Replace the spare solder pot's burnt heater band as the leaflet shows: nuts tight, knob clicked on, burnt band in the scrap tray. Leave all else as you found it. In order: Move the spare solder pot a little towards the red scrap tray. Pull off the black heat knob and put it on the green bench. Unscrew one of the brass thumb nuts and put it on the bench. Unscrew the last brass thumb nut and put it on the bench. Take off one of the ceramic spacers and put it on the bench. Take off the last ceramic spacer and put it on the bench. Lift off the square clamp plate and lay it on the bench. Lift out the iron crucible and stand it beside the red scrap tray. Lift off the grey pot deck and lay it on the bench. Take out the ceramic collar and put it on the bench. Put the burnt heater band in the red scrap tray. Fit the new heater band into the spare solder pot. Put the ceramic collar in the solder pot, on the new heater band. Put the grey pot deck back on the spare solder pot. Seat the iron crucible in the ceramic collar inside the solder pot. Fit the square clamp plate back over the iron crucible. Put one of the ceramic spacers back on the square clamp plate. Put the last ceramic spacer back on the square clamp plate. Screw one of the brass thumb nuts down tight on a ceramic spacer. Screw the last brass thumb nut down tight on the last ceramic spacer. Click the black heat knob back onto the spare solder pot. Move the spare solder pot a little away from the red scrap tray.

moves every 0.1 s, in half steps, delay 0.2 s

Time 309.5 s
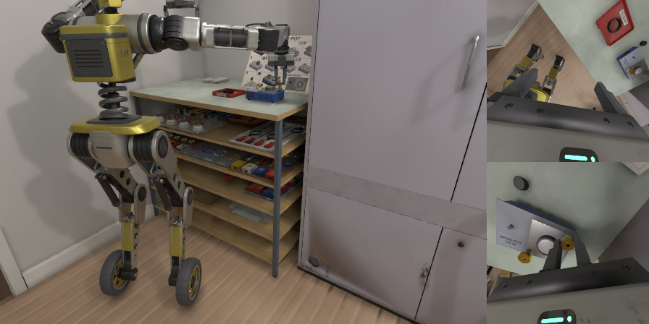C524 R540559594500600500600500502035e518508525 L436500591500600500600500502110e366460594

R500500500500492500500
R500500500500450500500
R500500500500406500500
R500500500500384500500
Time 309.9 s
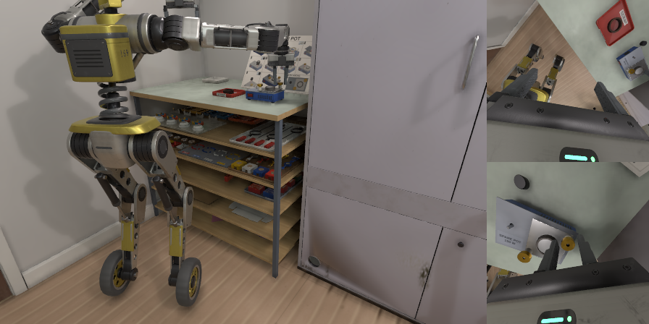C524 R540559594500600500600500509036e518508525 L436500591500600500600500502110e366460594

R500500500500380500500
R500500500500378500500
R500500500500378500500
R500502500500378500500
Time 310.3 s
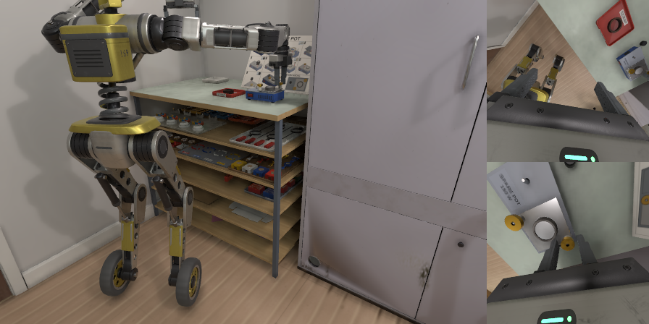C524 R540559594500600500569500572036e518508525 L436500591500600500600500502110e366460594

R500502500501378498500
R500500500501380498500
R501498498500380500500
R500500500500378500500
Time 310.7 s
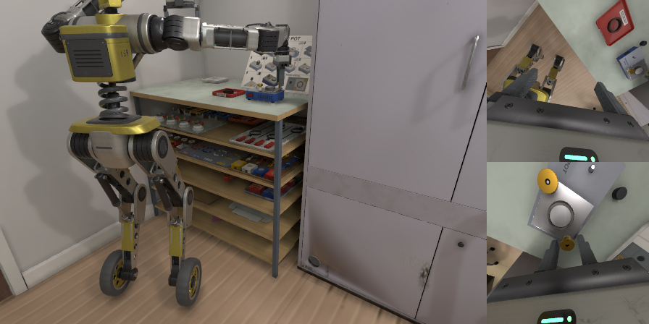C524 R540559594500600500476500597036e518509525 L436500591500600500600500502110e366460594

R500500500500378500500
R500500500500380500500
R500500500500380500500
R500500500500378500500
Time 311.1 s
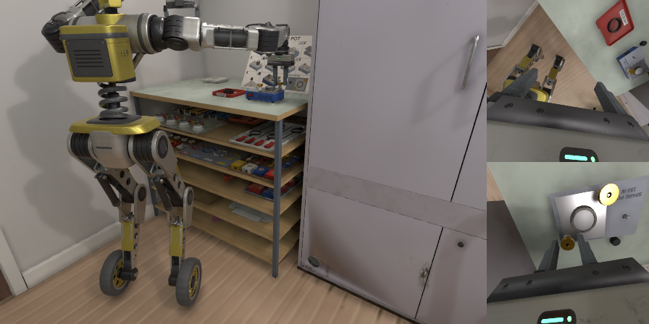C524 R540559594500600500410500543036e518509525 L436500591500600500600500502110e366460594

R500500500500378500500
R500500500502380501500
R500500500502380501500
R500500500501378498500
